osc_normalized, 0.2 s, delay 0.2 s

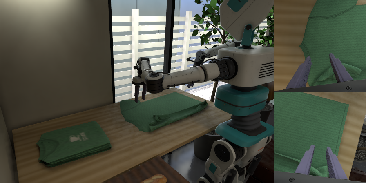R 502 -74 156, 23 4 -97, 21 -98 1, 35. L 476 418 154, 13 2 -99, 21 -98 0, 53. Base. Camera -527 1028 658, 81 -47 -36, -51 -86 0

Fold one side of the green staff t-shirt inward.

[-0.132, -0.098, -0.056, 0.012, -0.059, -0.024, 0.53, -0.083, -0.096, -0.073, 0.024, -0.110, -0.030, 0.17, 0.000, 0.000, 0.000]
